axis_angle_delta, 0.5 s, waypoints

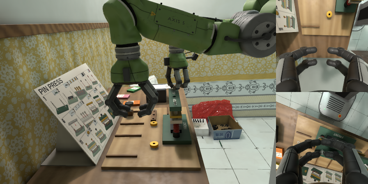R 356 -87 154, 0 0 -100, -38 92 0, 0, tips 18 -9 130, 18 4 130, -18 13 130, -18 -13 131. L 485 256 196, 0 0 -100, -100 0 0, 24, tips 19 20 130, 18 -20 131, -18 -20 131, -18 20 131. Base. Camera 393 753 420, 14 -94 -31, -99 -12 -9

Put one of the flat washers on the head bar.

right position: 0.0 0.0 -0.6; gripper: 1.6; thumb: 0.0 -0.9 0.0; index: 0.0 1.3 0.0; middle: 0.0 0.5 0.0; ring: 0.0 -0.5 0.0
left position: 0.0 0.0 0.0; gripper: 2.4; thumb: 0.0 0.0 0.0; index: 0.0 0.0 0.0; middle: 0.0 0.0 0.0; ring: 0.0 0.0 0.0
base: 0.0 0.0 0.0
